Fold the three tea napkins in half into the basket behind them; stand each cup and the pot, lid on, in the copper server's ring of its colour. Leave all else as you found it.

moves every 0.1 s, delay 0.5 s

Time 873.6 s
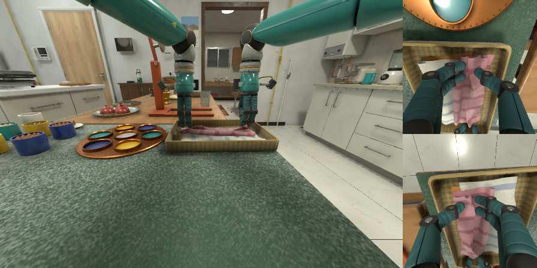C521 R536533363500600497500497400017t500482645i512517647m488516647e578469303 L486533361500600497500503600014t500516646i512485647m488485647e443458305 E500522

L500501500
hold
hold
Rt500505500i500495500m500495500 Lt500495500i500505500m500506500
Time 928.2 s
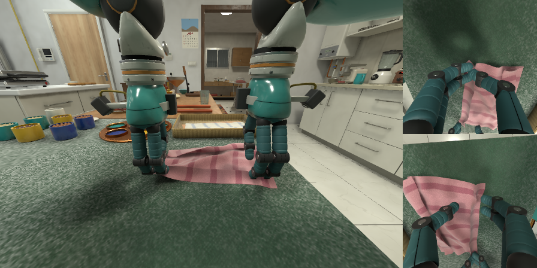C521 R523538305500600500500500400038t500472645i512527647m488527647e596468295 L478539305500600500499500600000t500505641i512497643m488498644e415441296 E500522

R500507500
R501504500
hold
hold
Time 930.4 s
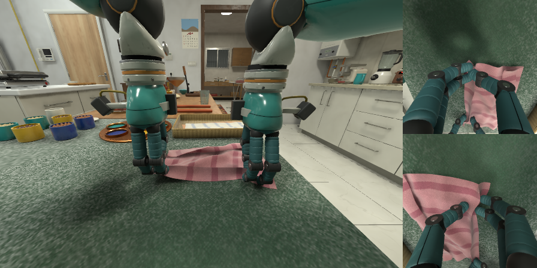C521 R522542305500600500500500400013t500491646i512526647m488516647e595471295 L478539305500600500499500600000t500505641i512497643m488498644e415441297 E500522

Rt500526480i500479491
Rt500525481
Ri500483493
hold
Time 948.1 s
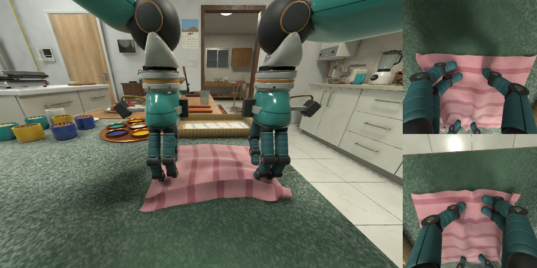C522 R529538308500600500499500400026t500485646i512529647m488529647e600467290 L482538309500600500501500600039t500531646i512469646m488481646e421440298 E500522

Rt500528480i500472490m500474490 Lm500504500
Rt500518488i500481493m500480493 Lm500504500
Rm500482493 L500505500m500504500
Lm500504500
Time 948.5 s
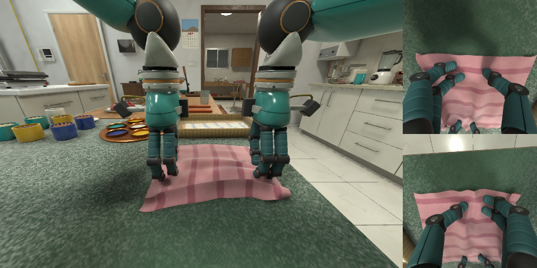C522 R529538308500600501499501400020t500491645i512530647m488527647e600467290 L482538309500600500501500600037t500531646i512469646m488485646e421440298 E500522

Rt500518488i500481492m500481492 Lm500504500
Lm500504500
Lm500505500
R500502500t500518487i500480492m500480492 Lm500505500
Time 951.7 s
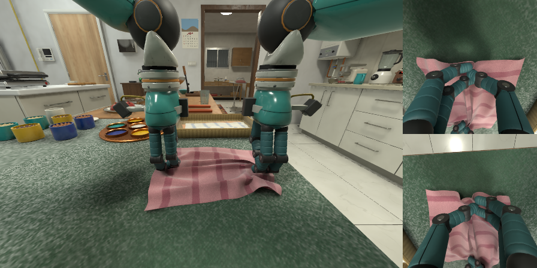C521 R528541310500600501500501400000t500506639i512516645m488515645e600470293 L482541311500600500499500600000t500503639i512497641m488510641e420443298 E500522

R500496500 L500496500
R500497500 L500498500
L500499500t500483489
hold
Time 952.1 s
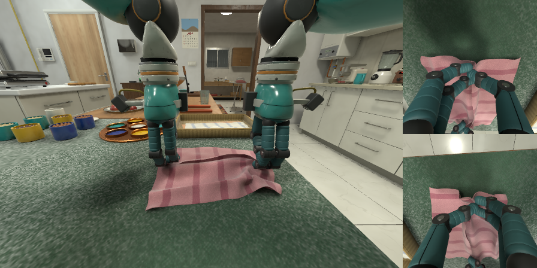C521 R528538310500600501500501400000t500506639i512516645m488515644e600468293 L482539311500600500499500600000t500503639i512497641m488510641e419441298 E500522

hold
hold
R500499500 L500499500
R500497501 L500497500
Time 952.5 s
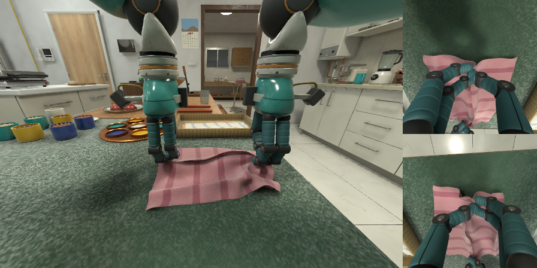C521 R528537310500600501500501400000t500506639i512516645m488515644e600467293 L482537311500600500499500600000t500503639i512497641m488510641e419441298 E500522

R500494501 L501495501
R501492502 L501493501
R501490502 L501489502501500500500
R501487503 L501487503
R501484503 L501484503
R501482504 L501481503
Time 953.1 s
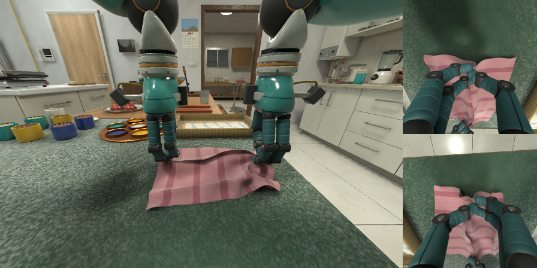C521 R528536311500600501500501400000t500506639i512516645m488515644e600467293 L482536311500600500499500600000t500503639i512497641m488510641e418440297 E500522

R501480504501500500500 L501480504501500500500
R501479504 L502480504
R502478504 L502479504
R502478505 L501479504e502488495
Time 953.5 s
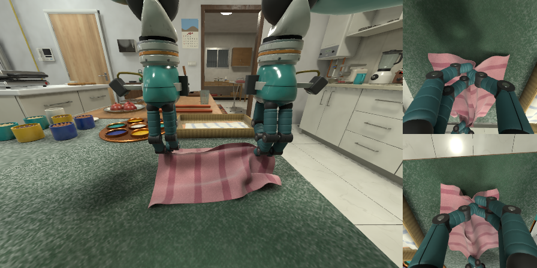C521 R529531312500600501500501400000t500506639i512516645m488515644e601464292 L482531312500600501499499600000t500503639i512497641m488510641e418437296 E500522

R501479505501500500500 L502479504501500501500
R501479505 L502479504
R502480504 L502480504
R501481504 L501481504501500500500
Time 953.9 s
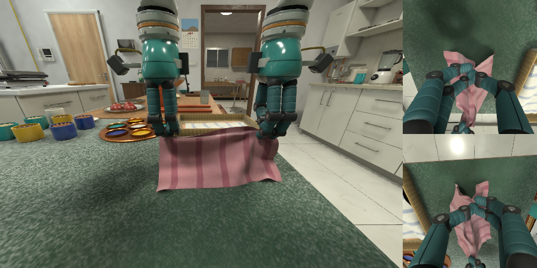C521 R529522313500600502500502400000t500506639i512516645m488515644e601459292 L483522314501600502499498600000t500503639i512497641m488510641e417433294 E500522

R501483504 L501483503
R501485503501500499500 L501485502
R501489502e499491499 L501489502
R500492502500500500500 L500492502
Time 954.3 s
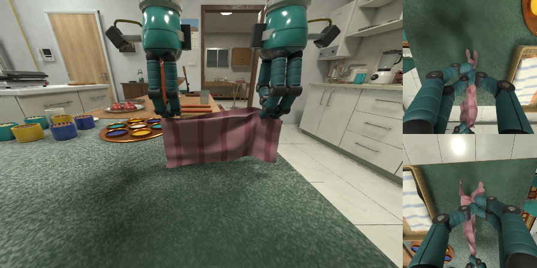C521 R530512316500600503500503400000t500506639i512516645m488515644e601455291 L484513315500600503500497600000t500503639i512497641m488510641e417428292 E500522

R500494502 L500494501
R500496501 L501496501
hold
hold
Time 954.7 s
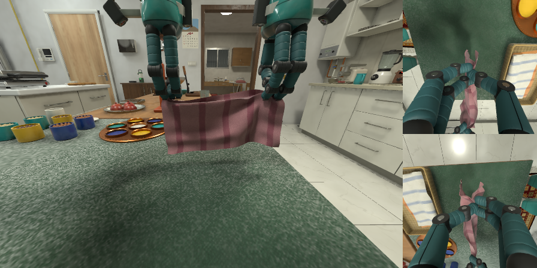C521 R530505317500600504500504400000t500506639i512516645m488515644e601452291 L484505317500600503500497600000t500503639i512497641m488510641e417426290 E500522

R500500500
hold
hold
hold
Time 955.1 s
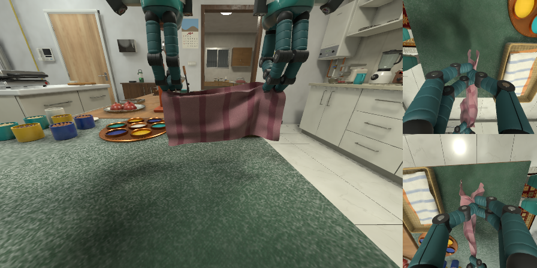C521 R530503318500600504500504400000t500506639i512516645m488515644e600451291 L484503317500600503500497600000t500503639i512497641m488510641e417425290 E500522

hold
hold
hold
B508500500
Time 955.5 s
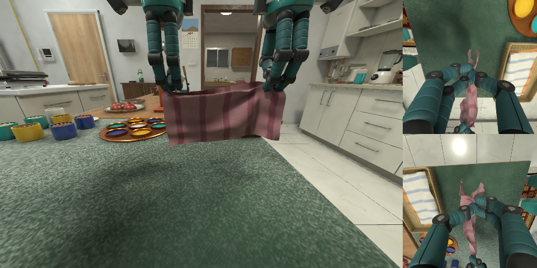C521 R530503318500600504500504400000t500506639i512516645m488515644e600451291 L484503317500600503500497600000t500503639i512497641m488510641e417425290 E500522

B522501500
B536501499
B541501499
B536501500
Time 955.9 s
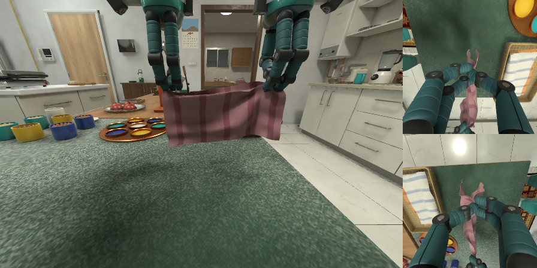C521 R530503318500600504500504400000t500506639i512516645m488515644e600451291 L484503317500600503500497600000t500503639i512497641m488510641e417425290 E500522

B522500500
hold
hold
L500498497501500500500
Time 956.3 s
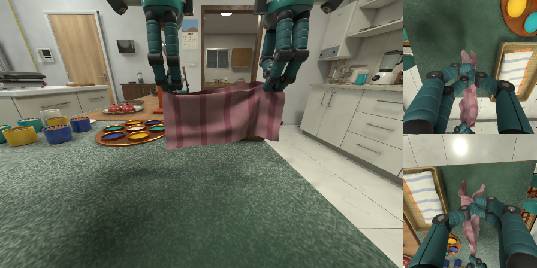C522 R532501323500600504500504400000t500506639i512516645m488515644e602449298 L486501322500600504500496600000t500503639i512497641m488510641e419423298 E500522

hold
hold
hold
hold
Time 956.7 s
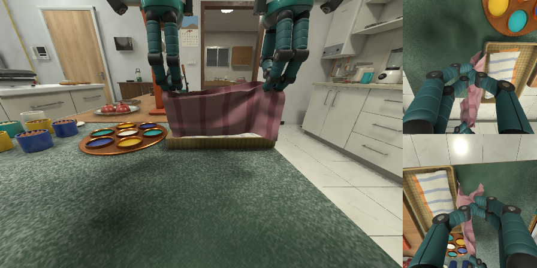C522 R532500316500600503500503400000t500506639i512516645m488515644e602448288 L486500315500600503500497600000t500503639i512497641m488510641e419423288 E500522

hold
R500500502 L500500502
R500499503501500500500 L500499503501500500500
R500498505 L500498505
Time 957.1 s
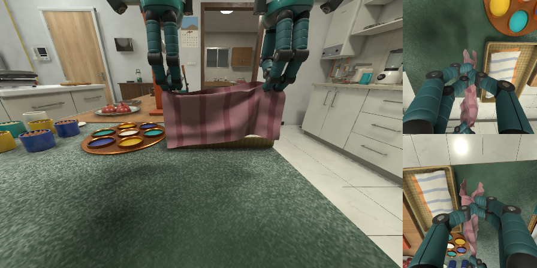C522 R533501317500600504501504400000t500506639i512516645m488515644e603448291 L487501316500600504499496600000t500503639i512497641m488510641e420423289 E500522

R500497508502500500500 L500497508502500500500
R500497512503500500500 L501496512503500500500
R501496515504500500500 L501495515504500500500
R501495518504500500500 L501494518504500500500
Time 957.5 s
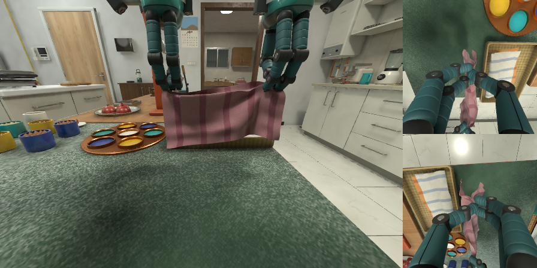C522 R533501318500600504501504400000t500506639i512516645m488515644e603448291 L487501317500600504499496600000t500503639i512497641m488510641e420423289 E500522

R501495521504500500500 L501493521505500500500
R501496525505500500500 L501495524505500500500
R501498527506500500500 L502496526506500500500
R502499529506500500500 L502498528506500500500
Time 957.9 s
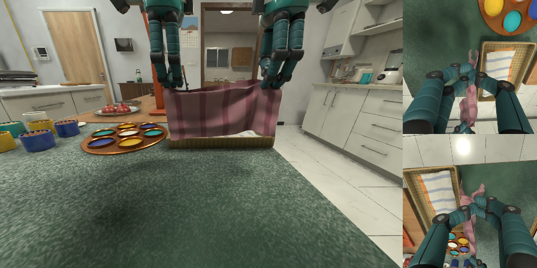C522 R533499322500600507501507400000t500506639i512516645m488515644e603448291 L487499321500600507499493600000t500503639i512497641m488510641e420423289 E500522

R502500530506500500500 L502499530506500500500
R502501531506500500500e493500504 L502500530506500500500
R502501531506500500500e493499504 L502499530506500500500e511502504
R502501531506500500500 L502499530506500500500
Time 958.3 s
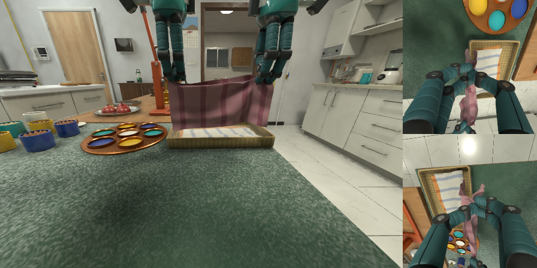C522 R533497332500599514501514401000t500506639i512516645m488515644e600448293 L487497331500599514499486599000t500503639i512497641m488510641e423424290 E500522

R502502531506500500500 L502499530507500500500
R502503531506500500500 L502501530506500500500
R502502531506500500500 L502500530506500500500
R502503530506500500500 L502501528506500500500
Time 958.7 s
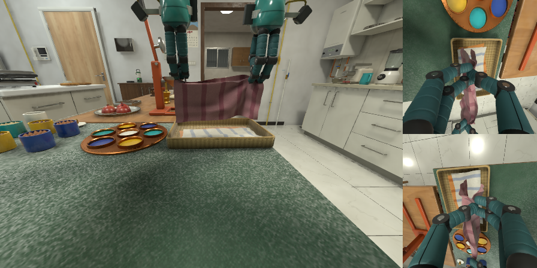C522 R534498346500597523501523403000t500506639i512516645m488515645e597449294 L488496344499597523499477597000t500503639i512497641m488510641e427426292 E500522

R501504528506500500500 L501502526505500500500
R501505525505500500500 L501504524505500500500
R501505522504500500500 L502504522505500500500
R501505519504500500500 L501504518504500500500
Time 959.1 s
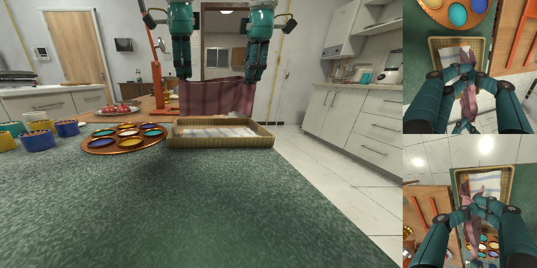C522 R535498360500595531501531405000t500506639i512516645m488515645e593451297 L489496358499595531499469595000t500503639i512497641m488510641e431429295 E500522

R500505516503500500500 L501504515503500500500
R500504512502500500500 L500503512502500500500
R500503510502500500500 L500502509502501500500
R501502507502500500500 L500501506
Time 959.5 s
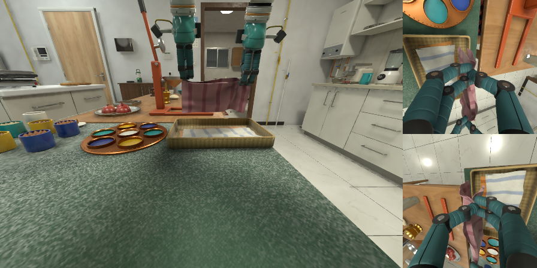C522 R535500372499593538501538407000t500506639i512516645m488515645e589453299 L489497369499593538499462592000t500503639i512497641m488510641e436433297 E500522

R500501504 L500501504501500500500
hold
R500500500
hold
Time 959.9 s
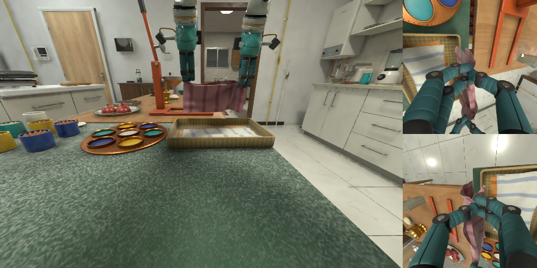C522 R535502379499591541501541409000t500506639i512516645m488515645e586455300 L489498375499591541499459591000t500503639i512497641m488510641e438435298 E500522

hold
hold
hold
hold
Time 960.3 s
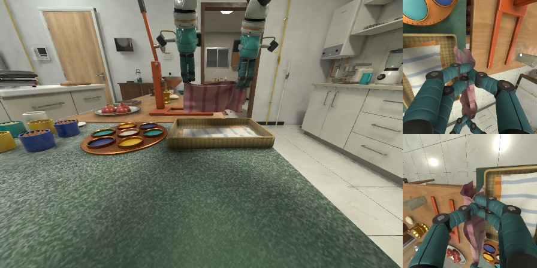C522 R535502381499591542501542409000t500506639i512516645m488515645e586455300 L489499377499591542499458591000t500503639i512497641m488510641e439436299 E500522

R500501499 L500501500
R500502499 L500502499
R500505498 L500505498
R500507496 L500506498
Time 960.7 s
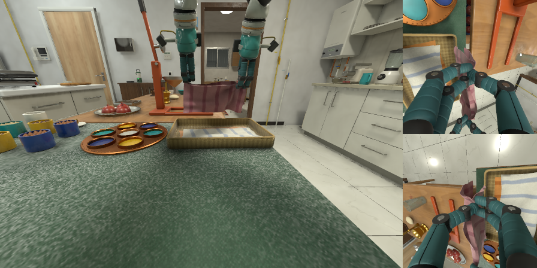C522 R535502380499591542501542409000t500506639i512516645m488515645e586455300 L489499377499591542499458591000t500503639i512497641m488510641e439436298 E500522

R500509495e504500499 L500509497
R500510494 L500511495
R500512494 L500514494
R500515493 L500515494
R500516493 L500516494e498500499
